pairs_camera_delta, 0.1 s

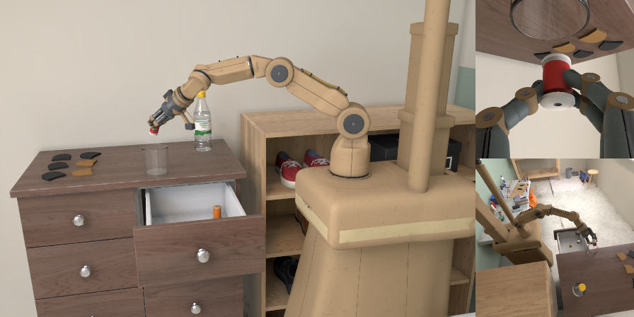R -243 -102 1366, -64 52 57, -51 27 -82, 10, tips 0 -12 121, 10 12 122, -10 13 122. Camera 1324, -2 -95 -30

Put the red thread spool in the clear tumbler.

position x=-5 y=-1 z=+10 rotation rx=+0.3 ry=-0.1 rz=+0.5 grip=-10 thumb thumb_x=+0 thumb_y=+8 thumb_z=-3 index index_x=+0 index_y=-8 index_z=-3 middle middle_x=+0 middle_y=-6 middle_z=-2
